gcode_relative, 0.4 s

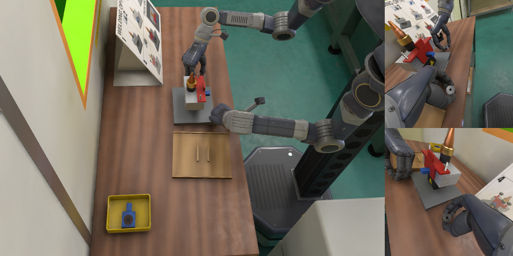R 475 -198 18, -20 24 -95, 78 62 0, 17, tips 15 30 124, 24 63 125, 6 62 125, -10 40 63, -21 40 56. L 386 17 18, -25 -18 -95, -58 82 -1, 17, tips 15 -30 124, 24 -63 126, 6 -61 125, -10 -41 62, -21 -40 56. Base. Camera 624 762 1093, -8 -55 -83, -100 7 5

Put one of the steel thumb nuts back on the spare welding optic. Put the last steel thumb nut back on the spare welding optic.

T1 G91 G1 X0.4 Y0.5 Z10.5 A0.0 B0.0 C0.0 S2.3
T1 M100 (ring) 0.1 -0.1 -2.8
T1 M100 (little) -0.5 0.1 -1.6
T2 G91 G1 X0.1 Y-0.3 Z10.9 A0.0 B0.0 C0.0 S1.6
T2 M100 (ring) 0.1 0.0 -2.9
T2 M100 (little) -0.3 0.5 -1.7
